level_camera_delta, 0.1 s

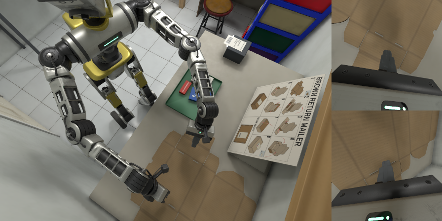R 8 776 -77, 46 85 -26, 71 -53 -46, 0. L 141 777 126, -14 87 -48, -96 0 28, 0. Base. Camera 1702, 1 94 35, 100 -1 0

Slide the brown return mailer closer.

R500508500500500500501 L500507500500500500500 B500500500
